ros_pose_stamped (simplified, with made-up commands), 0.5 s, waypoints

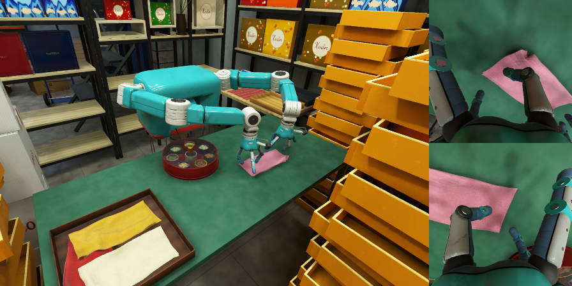R 530 73 49, 11 4 -99, -54 -84 -9, 47, tips 0 -28 122, 96 0 109, 0 32 122, -95 0 110. L 523 294 44, -6 1 -100, 100 -8 -6, 58, tips 0 15 123, 96 0 108, 0 -56 123, -97 0 108. Base. Camera 1097 -560 648, -68 52 -52, 59 81 4
right_pose: {position: {x: 0.5302, y: 0.0727, z: 0.0491}, orientation: {x: -0.957, y: 0.284, z: -0.045, w: 0.035}}
right_gripper: {position: 0.0466}
right_thumb: {thumb_x: 0.0000, thumb_y: -0.0277, thumb_z: 0.1217}
right_index: {index_x: 0.0961, index_y: 0.0000, index_z: 0.1087}
right_middle: {middle_x: 0.0000, middle_y: 0.0323, middle_z: 0.1219}
right_ring: {ring_x: -0.0945, ring_y: 0.0000, ring_z: 0.1096}
left_pose: {position: {x: 0.5228, y: 0.2942, z: 0.0435}, orientation: {x: -0.733, y: -0.679, z: 0.018, w: 0.022}}
left_gripper: {position: 0.0579}
left_thumb: {thumb_x: 0.0000, thumb_y: 0.0151, thumb_z: 0.1229}
left_index: {index_x: 0.0961, index_y: 0.0000, index_z: 0.1079}
left_middle: {middle_x: 0.0000, middle_y: -0.0562, middle_z: 0.1230}
left_ring: {ring_x: -0.0966, ring_y: 0.0000, ring_z: 0.1075}
base: {forward: 0.0000, left: 0.0000, turn_left: 0.000}

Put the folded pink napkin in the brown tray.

right_pose: {position: {x: 0.5275, y: 0.0751, z: 0.0468}, orientation: {x: -0.986, y: 0.155, z: -0.049, w: 0.027}}
right_gripper: {position: 0.0556}
right_thumb: {thumb_x: 0.0000, thumb_y: -0.0347, thumb_z: 0.1227}
right_index: {index_x: 0.0952, index_y: 0.0000, index_z: 0.1092}
right_middle: {middle_x: 0.0000, middle_y: 0.0343, middle_z: 0.1229}
right_ring: {ring_x: -0.0958, ring_y: 0.0000, ring_z: 0.1081}
left_pose: {position: {x: 0.5228, y: 0.2943, z: 0.0435}, orientation: {x: -0.733, y: -0.679, z: 0.018, w: 0.022}}
left_gripper: {position: 0.0578}
left_thumb: {thumb_x: 0.0000, thumb_y: 0.0153, thumb_z: 0.1230}
left_index: {index_x: 0.0967, index_y: 0.0000, index_z: 0.1073}
left_middle: {middle_x: 0.0000, middle_y: -0.0564, middle_z: 0.1230}
left_ring: {ring_x: -0.0972, ring_y: 0.0000, ring_z: 0.1072}
base: {forward: 0.0005, left: 0.0000, turn_left: 0.000}
